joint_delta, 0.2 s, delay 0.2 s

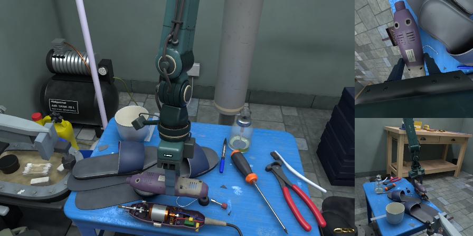R joints 18 84 84 -5 -1 74, 493 -136 107, 24 2 -97, -97 4 -24, 52. Camera 894 -66 624, -77 -12 -63, -15 99 0

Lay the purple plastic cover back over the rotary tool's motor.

R487563359510613520496
